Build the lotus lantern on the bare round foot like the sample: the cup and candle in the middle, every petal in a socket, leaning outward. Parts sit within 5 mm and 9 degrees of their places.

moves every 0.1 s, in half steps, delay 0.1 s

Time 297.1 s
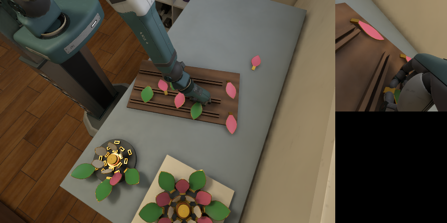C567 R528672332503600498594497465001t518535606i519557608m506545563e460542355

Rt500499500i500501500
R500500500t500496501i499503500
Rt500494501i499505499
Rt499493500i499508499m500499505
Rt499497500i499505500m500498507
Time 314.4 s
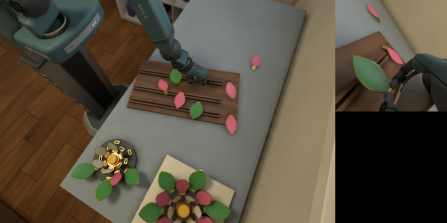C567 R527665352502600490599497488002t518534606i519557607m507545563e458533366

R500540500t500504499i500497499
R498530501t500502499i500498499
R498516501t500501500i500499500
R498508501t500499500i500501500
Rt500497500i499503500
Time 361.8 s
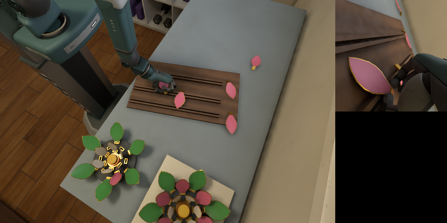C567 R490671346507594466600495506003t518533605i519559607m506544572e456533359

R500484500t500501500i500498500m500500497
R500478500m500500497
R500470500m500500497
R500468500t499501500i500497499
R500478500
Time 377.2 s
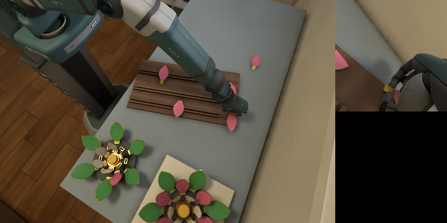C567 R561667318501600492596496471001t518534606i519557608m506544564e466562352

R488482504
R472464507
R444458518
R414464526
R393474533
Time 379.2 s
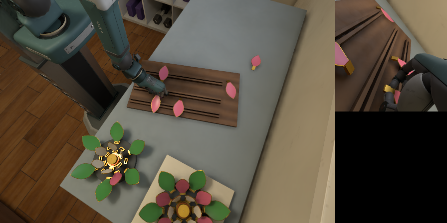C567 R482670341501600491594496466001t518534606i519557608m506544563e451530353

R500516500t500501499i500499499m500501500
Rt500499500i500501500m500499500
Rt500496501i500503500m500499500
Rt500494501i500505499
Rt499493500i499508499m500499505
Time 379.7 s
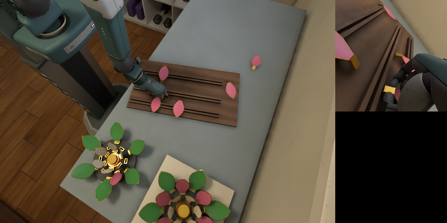C567 R481673341501600491594496466003t518533606i518559608m506544563e453533352

Rt500497500i499506500m500500506
Ri499503501m500501507
Rt500502500m500500506
Rm500500505
hold
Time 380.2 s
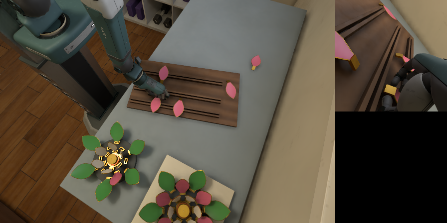C567 R482673341501600491594496466012t518528606i517566608m506544570e453533352

Rm500500502
hold
R500498500t500498500i500501500
R500484500
R500466500
R500448500
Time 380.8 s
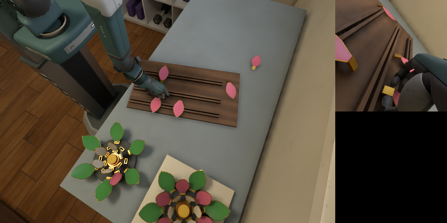C567 R482671341501600491594496466012t518528606i517566608m506543574e452532352

R500440500
R500444500
R500456500
R498474501
hold
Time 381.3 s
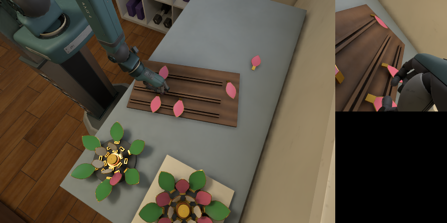C567 R482657341501600491594496466013t518527606i517566608m506543574e443519357

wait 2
Rt500500501i500501502
Rt500494509i498509510
Rt500481517i497523517
Rt499469516i498532514
Rt501469509i500526506
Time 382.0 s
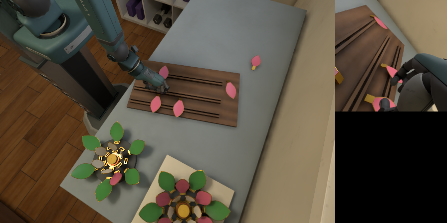C567 R481657341501600491594496466024t518521615i515576619m506543574e442518357

Rt499478501i501514499
Rt498489498i501507498
hold
hold
Ri500502499
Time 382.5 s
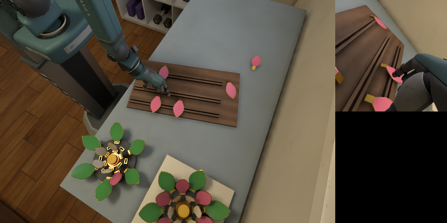C567 R481657341501600491594496466070t516489623i515604624m506543574e442518357

hold
hold
hold
hold
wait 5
R527490504498494501500t500516502i500490501
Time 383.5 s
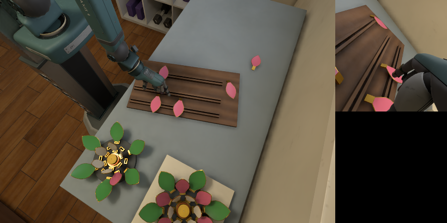C567 R481657341501600491594496466069t515488623i515602625m506543574e442518357

R556482509498488501500t500518502i500488501
R593482515496482500500t500516501i500491500
R620488519494478501500t500511500
R636494520494476501500t500512500i500496499
R639496521494478501500t500514500i500491499
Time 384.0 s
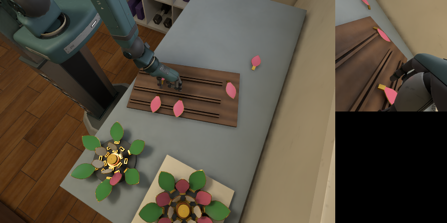C567 R499654344501599488598496478045t515506625i516590626m506543574e445518362

R639498521493478499500t500512500i500490500
R641500520493480499500t500509500i500490500
R642502517495482498500t500508500i500488500
R641506515494484496500t500508500i500488500
R635512514494484496500t500499500i500493500
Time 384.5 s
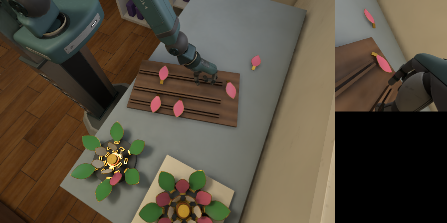C567 R536654348503598483600497497023t515522625i516576626m506543574e456530366

R628518513493486499500t500504499i500495499m500500499
R597526509495490498500t500503500i500495500m500500501
R562530506496494497500t500504499i500496499m500501500
R529520503t500506499i500493499m500500498
Rt500501500i500498500m499500500
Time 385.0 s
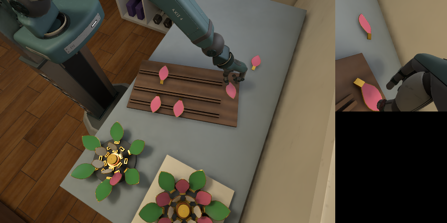C567 R565659351505598479600496509012t515528624i516566625m506543574e467550368

Rt500504499i500496499m500500499
Rt500499500i500501500m500500501
R499502503t500499500i499502500m500500501
R498512519500498500500
R497524533501496502500t500498501m500500501
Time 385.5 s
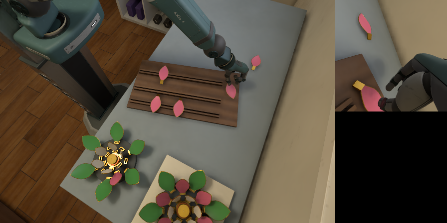C567 R566660351506597478600496509008t515530624i516563625m506543573e468552368

R497534538501496502500
R497536533503496501500
R498532519
R499526507
R499516503500500500500
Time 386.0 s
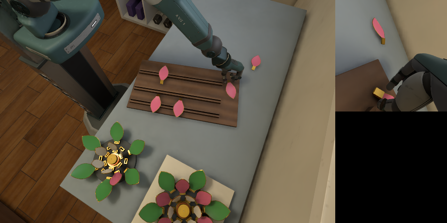C567 R565668359506598480599496512011t515528625i515565625m506543574e470556372

hold
hold
Rt500506500i500496500
hold
Rt501506500
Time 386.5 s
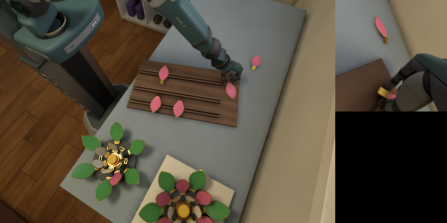C567 R565669359506598480599496512008t514530625i515564625m506543574e470558372

Rt501506500i500496501
Rt501506500i500496501
Rt501506499i501495500
Rt501504498i501496498
Rt501508497i501493497m500500498
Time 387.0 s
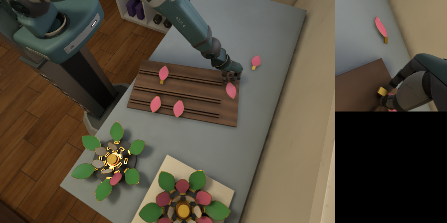C567 R565669359506598480599496512002t514535625i516560626m506543574e470558372

Rt502512496i502489496m500500497
hold
R500500500m500500497
R500496500i501491497m500500497
R500490500t502510497i501493497m500500497
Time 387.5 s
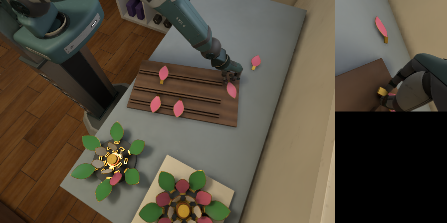C567 R565670359506598480599497512001t514536624i516558625m506544571e470558372

R500482500t502506498i500496498m500500497
R500472500t501505499i500497499m500500497
R500466500t501504499i500496499m500500497
R500470500
hold
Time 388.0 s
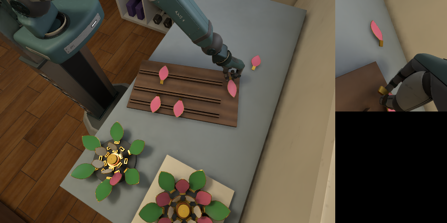C567 R565663359506598480599496512001t515536624i516559625m506544566e469554372

hold
hold
hold
R495482496500502500500
R488464490502504499500
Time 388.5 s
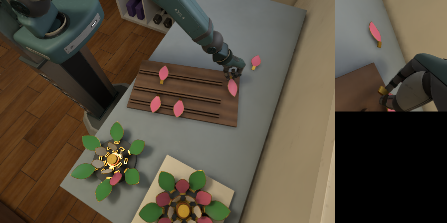C567 R565662359506598480599497512001t515536624i516559625m506544566e469552372

R472456481506512499500
R457462468509518500500
R446472460512522501500
R440482457513524500500
R438490453513526498500m500500501
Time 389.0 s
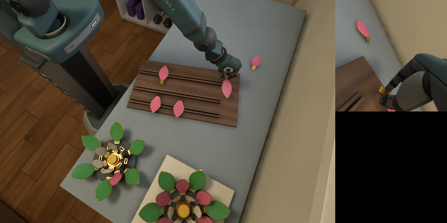C567 R555653353504599486600495497001t515536624i516559625m506544566e463541369

R437496452513528498500
R436498450513528500500
R438500449513528500500
R438502449513528498500
R439504451512528496500
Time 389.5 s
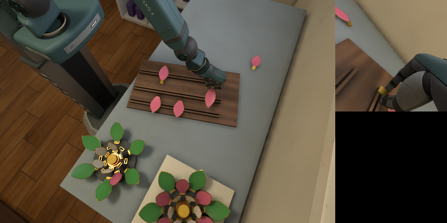C567 R538652340504600498596495472001t515536624i516559625m506544567e457532363

R446512456510524497500
R457520464508520498500
R475530477504512500500
R490536489
R498536496
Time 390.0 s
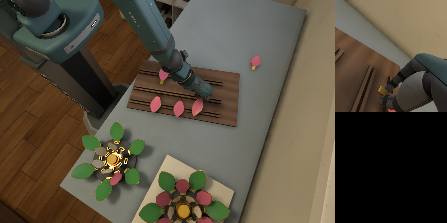C567 R528657332506600504589496455001t515536624i516559625m506544567e454531357

R502534499
R500532500
R500530500
R500528500
R500526500t500503499i500496499
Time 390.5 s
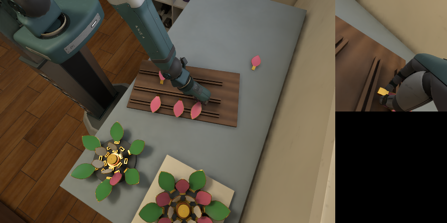C567 R528666332506600504589496455001t515536624i516559625m506544567e457537355

R500516500t500501500i500499500
Rt500499500i500501500
R498500501t500497500i500503500
Rt500495500i500505500
R500500500
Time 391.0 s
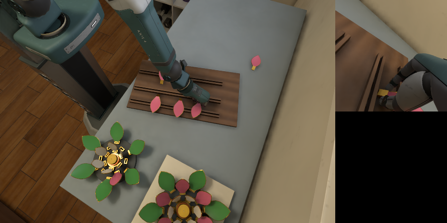C567 R528669332506600504589496455004t515534624i516561625m506544567e459540355

Rt500496500i499502500m500500502
Rm500501503
Rm500501504
hold
hold
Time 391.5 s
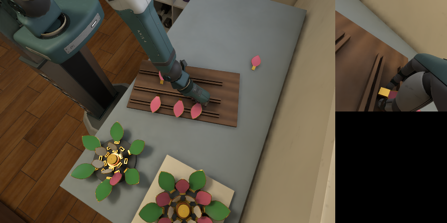C567 R528669332506600504589496455010t514529624i515565625m507545570e459540355

R500480500m500500502
R500458500
R500446500
R498450501t501500500m500500502
R500470500
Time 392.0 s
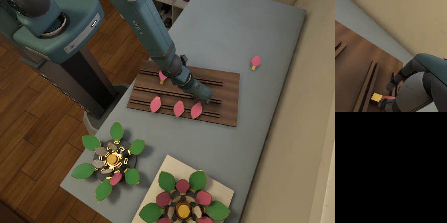C567 R528660332506600504589496455010t514529624i515564625m507545572e456534356

Rm500499501
Rm500499501
hold
R500498500i500501500
Rt500495501i500507501m499500504
Rt499483502i499520502m498505522
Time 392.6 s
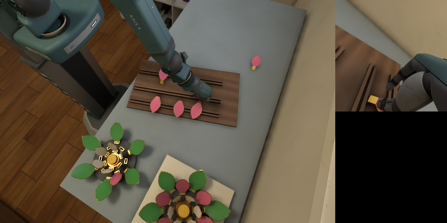C567 R528658332506600504589496455010t515529624i515564625m507544574e454532357

Rt500469501i502529501m497527543
Rt500466498i505532498m499552545
Rt501473497i503522497m500553530
Ri502513497m499540510
Ri502505498m500520500
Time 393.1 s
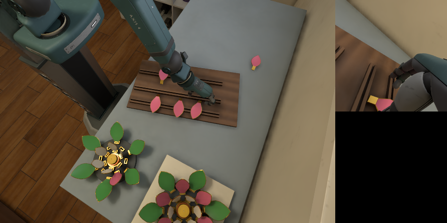C567 R528658332506600504589496455084t515494625i519601626m504587625e454532357

hold
hold
Rm500501500
Ri501504499
hold
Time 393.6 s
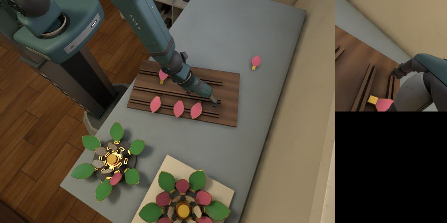C567 R528658332506600504589496455096t516488623i520601626m504607625e454532357

hold
R496480493508510503500t499506501i500497500m500496500
R494460485519522506500t499517501i500488501m500488500
R492460471532542510500i500488501m500488500
R489474456544562516500t500513500i500492499m500488500
